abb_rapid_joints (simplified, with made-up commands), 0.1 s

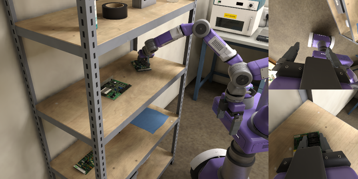R joints 19 34 -10 80 -70 50 98, 496 -585 971, 8 -70 -71, -99 -11 0, 43. L joints -24 -5 -17 121 -23 67 17, 320 220 1047, 0 0 -100, 0 -100 0, 94. Torso joints 174. Camera 833 904 1687, -16 -83 -53, -98 18 1
T_ROB_R: MoveAbsJ [19.2,34.5,-9.6,79.6,-70.1,50.3,98.2], v10, fine, tool0;
T_ROB_R: g_MoveTo 42.7;
T_ROB_L: MoveAbsJ [-24.0,-4.6,-16.9,121.5,-23.1,67.3,17.0], v10, fine, tool0;
T_ROB_L: g_MoveTo 94.0;
Set_torso [173.8];

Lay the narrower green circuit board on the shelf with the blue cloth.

T_ROB_R: MoveAbsJ [19.2,34.4,-9.6,79.5,-70.1,50.4,98.2], v10, fine, tool0;
T_ROB_R: g_MoveTo 2.7;
